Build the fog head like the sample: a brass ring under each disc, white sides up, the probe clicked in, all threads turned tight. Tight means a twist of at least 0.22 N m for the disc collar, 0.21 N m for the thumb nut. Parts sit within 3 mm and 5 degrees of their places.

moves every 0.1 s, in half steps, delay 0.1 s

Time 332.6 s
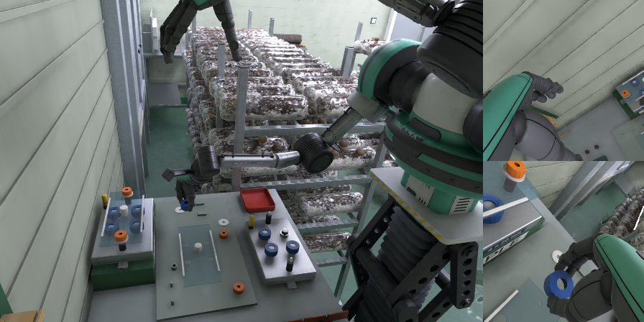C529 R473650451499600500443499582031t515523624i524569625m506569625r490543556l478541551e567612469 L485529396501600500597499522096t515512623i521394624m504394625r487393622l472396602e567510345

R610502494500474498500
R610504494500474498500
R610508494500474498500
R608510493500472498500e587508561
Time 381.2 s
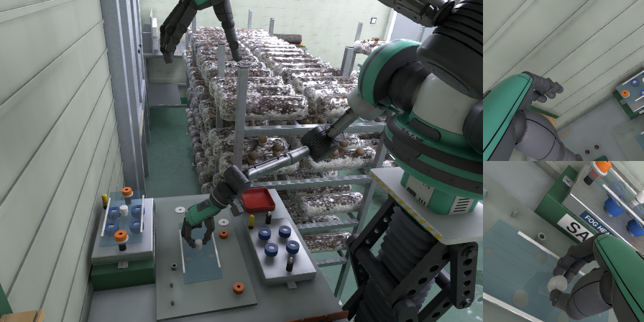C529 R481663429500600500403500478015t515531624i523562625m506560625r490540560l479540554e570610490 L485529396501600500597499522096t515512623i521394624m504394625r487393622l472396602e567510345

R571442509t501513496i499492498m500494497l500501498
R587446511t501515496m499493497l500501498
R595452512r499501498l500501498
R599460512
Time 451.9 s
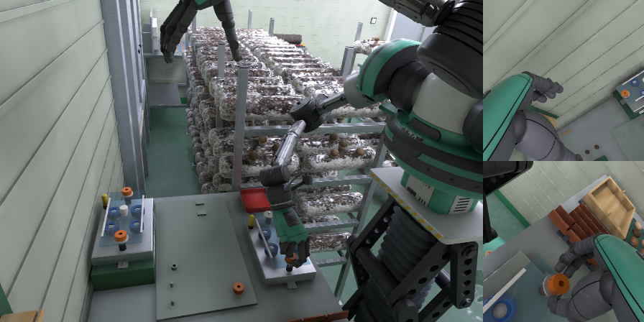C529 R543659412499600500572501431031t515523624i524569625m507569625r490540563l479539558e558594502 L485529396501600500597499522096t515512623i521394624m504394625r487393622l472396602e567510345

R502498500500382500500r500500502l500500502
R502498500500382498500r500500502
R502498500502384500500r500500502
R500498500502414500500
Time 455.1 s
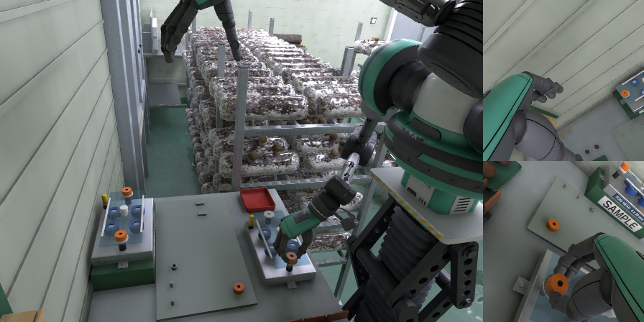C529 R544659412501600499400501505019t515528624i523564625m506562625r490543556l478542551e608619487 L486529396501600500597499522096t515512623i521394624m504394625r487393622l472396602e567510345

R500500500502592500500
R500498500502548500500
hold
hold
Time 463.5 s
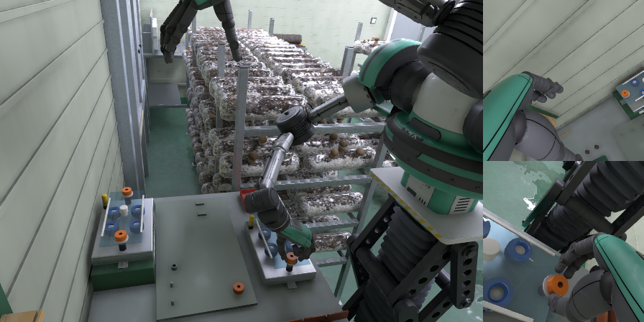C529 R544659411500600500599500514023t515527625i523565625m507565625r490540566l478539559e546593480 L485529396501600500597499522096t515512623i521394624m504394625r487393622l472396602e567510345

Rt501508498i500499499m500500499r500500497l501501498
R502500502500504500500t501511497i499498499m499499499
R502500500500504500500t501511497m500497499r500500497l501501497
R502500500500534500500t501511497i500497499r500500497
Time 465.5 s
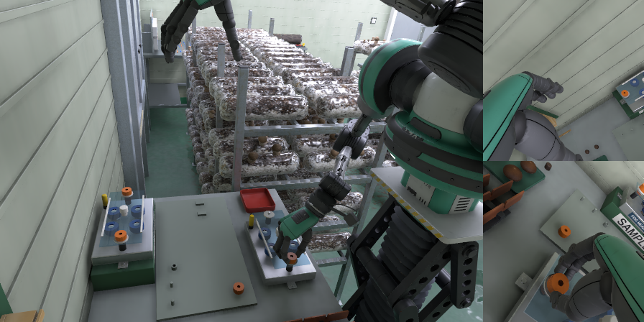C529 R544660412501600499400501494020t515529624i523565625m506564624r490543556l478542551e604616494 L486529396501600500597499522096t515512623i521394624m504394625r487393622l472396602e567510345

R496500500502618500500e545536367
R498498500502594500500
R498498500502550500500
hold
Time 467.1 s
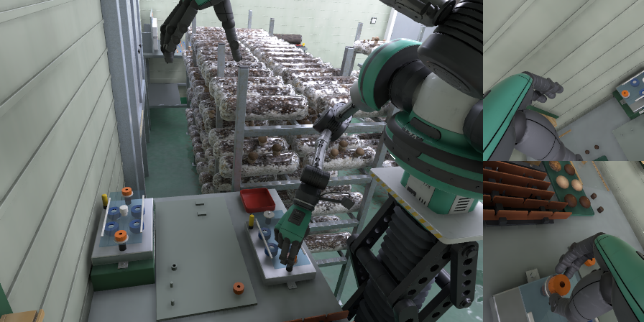C529 R544660411499600501473501404028t514525623i523568625m506568624r490541557l478541552e577599513 L486529396501600500597499522096t515512623i521394624m504394625r487393622l472396602e567510345

R496496501498394500500r500497503
R498498500498392498500i500501500m500501501r500500505
R500498500498388498500i500501500l500499502
R500496498498384500500t501500500i500501500m500501500r500500503l500499503
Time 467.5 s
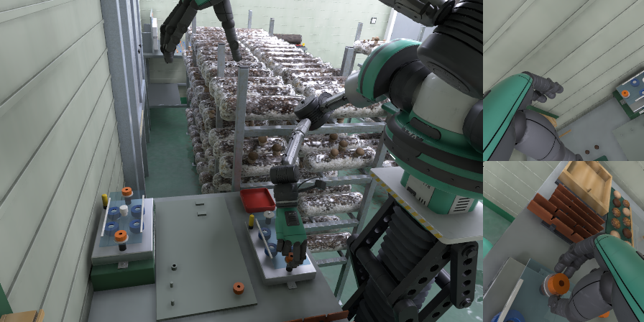C529 R544660412499600501538501408030t514524624i524569625m506569625r490540562l479540556e562593508 L485529396501600500597499522096t515512623i521394624m504394625r487393622l472396602e567510345

R500496498498382500500i500501500r500500502
R500496498500382500500r500500502
R502498500500382500500r500500502l500500501
R502498500500382500500r500500502
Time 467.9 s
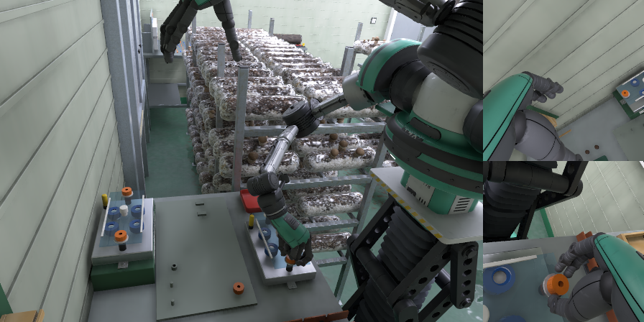C529 R544660412499600499597501476031t515524624i524570626m506570625r490540565l478539559e551594491 L485529396501600500597499522096t515512623i521394624m504394625r487393622l472396602e567510345

R500498500502396498500
R500498500502438498500
R500498500
hold
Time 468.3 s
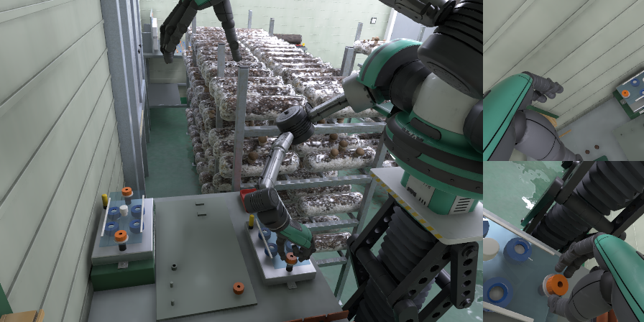C529 R544659411500600500599500514031t515524624i524570626m506570625r490540565l478539559e546593480 L485529396501600500597499522096t515512623i521394624m504394625r487393622l472396602e567510345

hold
Rt500504500i500496500m500496500
Rt500505500i500495500m500495500
R500500498500502502500i500495500m500495500
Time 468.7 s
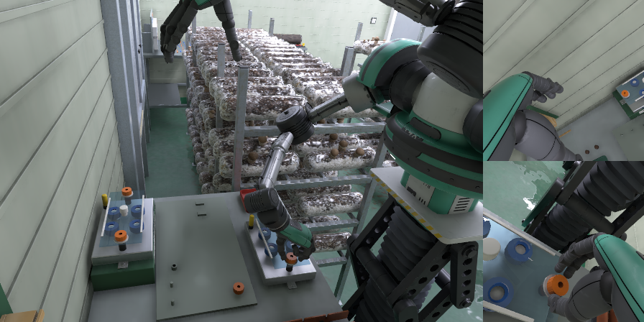C529 R544659412500600500599500514026t515526624i524567626m506567625r490540565l478539559e546593480 L485529396501600500597499522096t515512623i521394624m504394625r487393622l472396602e567510345

R500500500500504502500t500499500i500494500m500495500
R502500500500504500500i500495500m500495500
R502500500500510500500t500505499i500498499m500499499
R500500500500548500500t501512497i499498498m500498498r500500498l501501498
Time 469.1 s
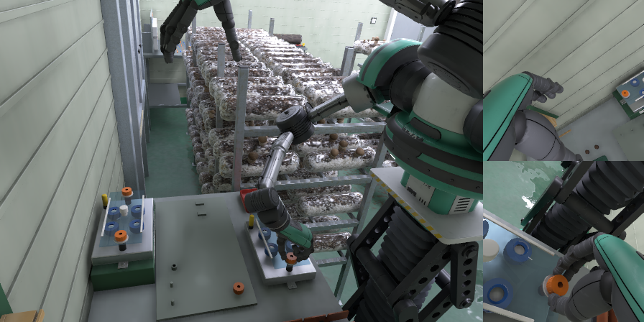C529 R544659411499600500600501506022t515526624i524563625m506564625r490540565l478539559e546593481 L486529396501600500597499522096t515512623i521394624m504394625r487393622l472396602e567510345

R498500500500588500500t501517496i499496498m500496498r500500497
R500500500500610498500m500494498l501501497
R500500500498610498500t503514497i499494499r500500497
R500500498498584500500m499493497r500500497l500500498e536496567
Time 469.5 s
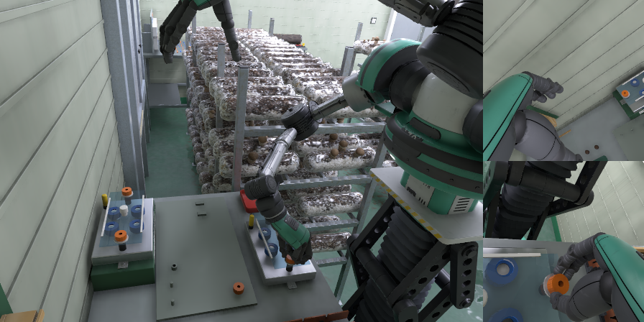C529 R544660412500600500582500443020t513529624i524563625m507565625r490540562l479540556e555595496 L485529396501600500597499522096t515512623i521394624m504394625r487393622l472396602e567510345

R500498498500556500500l500500498
R500500498500542500500t506513496r500500497l500500498
R500500498498540500500
R500500498498538500500t508513496i498494498r500501497l500501498
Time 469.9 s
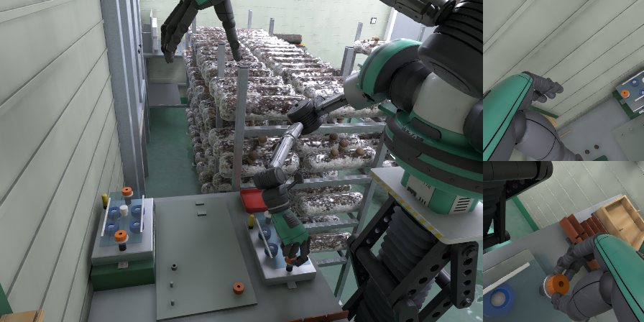C529 R543660412500600500554500416019t512529624i524563626m506563624r491540559l479540554e559594504 L485529396501600500597499522096t515512623i521394624m504394625r487393622l472396602e567510345

R500500500500494500500
Rm500496499l500501498
Ri499492497r499501499
hold
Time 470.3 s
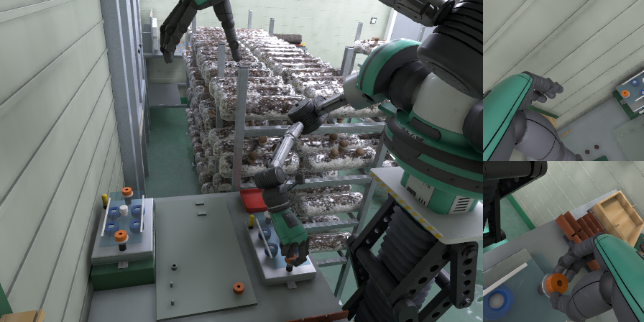C529 R543660411500600500560500420019t514529624i524564625m506562624r490541557l478541552e559594503 L485529396501600500597499522096t515512623i521394624m504394625r487393622l472396602e567510345

hold
R504500502500498500500t505510497i499494498m500498499r500501499
R504500502500490500500t502503500i499498500m500499500r501500500
R504500502502464500500t500499500i500501500m500501500
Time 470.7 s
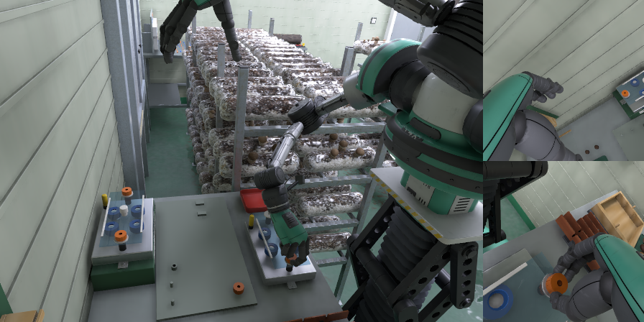C529 R543660411500600500564500423020t514528624i524565626m506562624r490542556l478541551e558594503 L485529396501600500597499522096t515512623i521394624m504394625r487393622l472396602e567510345

R504500502502436500500t500499500i500501500m500501500r500499500
R504500502502422500500t500498500i500501500m500502500
R502500502500424500500t500498500i500502500m500503500
R500498500500450500500t500496500i500505500m500506500r500500502l500499501
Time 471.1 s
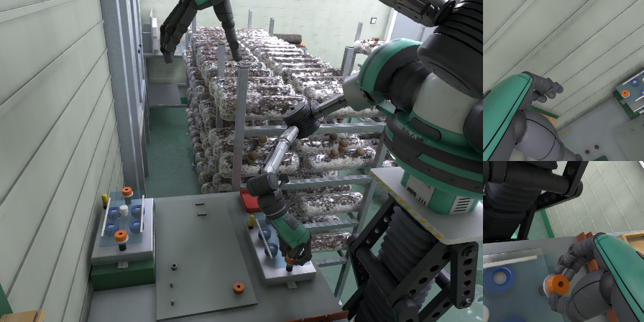C529 R544660412500600500591500460025t514526624i524566625m506565625r490541556l478541551e552594492 L485529396501600500597499522096t515512623i521394624m504394625r487393622l472396602e567510345

R500498500t500495500i500505500m500506500r500500504l501498503
Rt500497500r500499503l500498505
Rm501502501r500499506
Rt501504500i500497500m501498501r500500506l500500505
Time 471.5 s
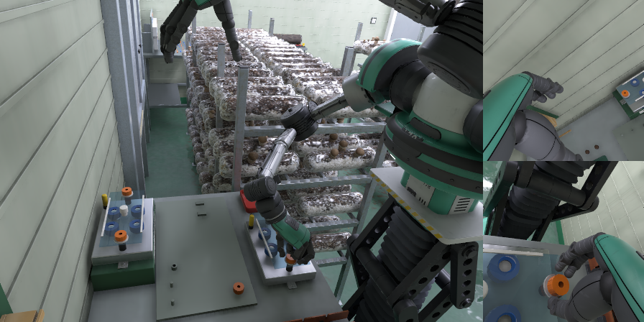C529 R544659412500600500595500468034t514522624i524571625m506571625r491540562l478539556e551594490 L486529396501600500597499522096t515512623i521394624m504394625r487393622l472396602e567510345

Rt501510500i500491500m500492500
R502500500t501503500i500498500m500499500
Rt501513497i499494498m500494498r500500499l501500499
R504500499t502524491i498490496m500490495r500500497l501500497
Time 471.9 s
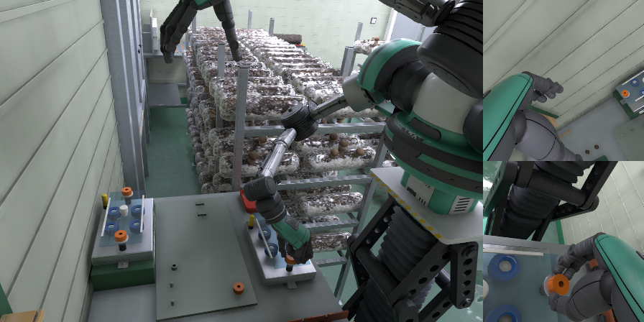C529 R544660412500600500595500467024t515527624i524566625m506566625r490540565l479539559e551594490 L485529396501600500597499522096t515512623i521394624m504394625r487393622l472396602e567510345

Rt504533486i498485494m499485493
R504498499i498487496m499487495r500500497l500500497
Rt503531487i498486496m499487495r499500497
R504498499500504500500l500500498
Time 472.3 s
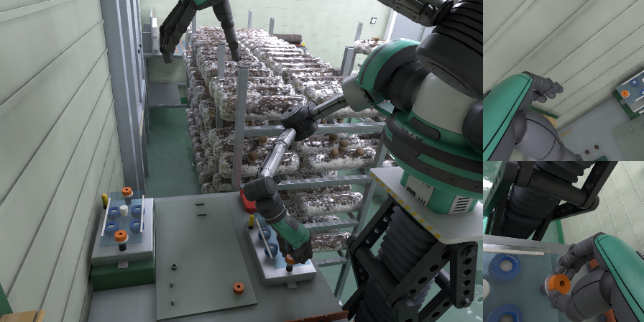C529 R543660412500600500595500467019t516530623i523563624m506564624r490540561l479539555e551594490 L485529396501600500597499522096t515512623i521394624m504394625r487393622l472396602e567510345

R504498499500512500500t502531487r500500497l501501498
R504498499500522500500l501501498
R504498497500526500500
R504498497498528500500m500486494r500501498l500501498
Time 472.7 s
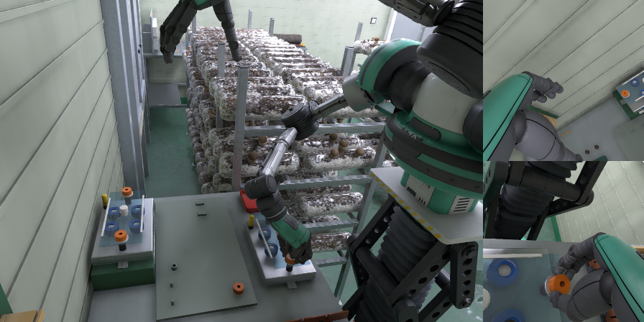C529 R544660412500600501590501455018t513530623i523562624m506564624r491540559l479540553e553595493 L485529396501600500597499522096t515512623i521394624m504394625r487393622l472396602e567510345

R502498496498528500500
R502498496500528500500
R503498494500528500500t508532487i499489496r499501499l499501499
R501498494498528500500
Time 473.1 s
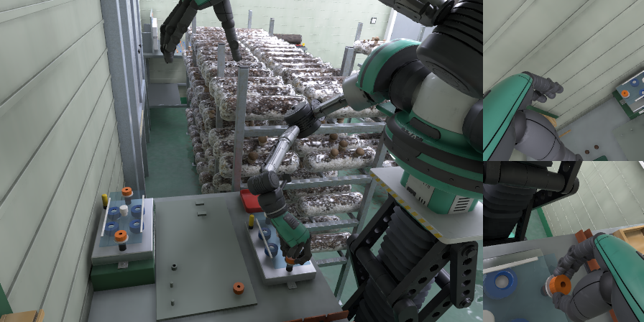C529 R544660412500600501579501439018t510530623i523560624m507565624r490541557l478541551e555595498 L485529396501600500597499522096t515512623i521394624m504394625r487393622l472396602e567510345

R501498494498530500500
R500498496500530500500t510532487r500501499
R500498496500528500500e509494521
R500498496500528500500
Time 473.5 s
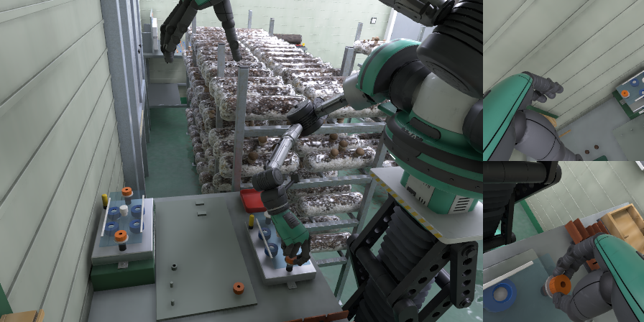C529 R544660412500600501566500425017t510530623i524560624m507565624r490542556l478542551e558594502 L485529396501600500597499522096t515512623i521394624m504394625r487393622l472396602e567510345

R500498496498522500500t512532486m498484493l501500500
R500498496498516502500
R500498496500512502500
R500498496500510500500t513532486
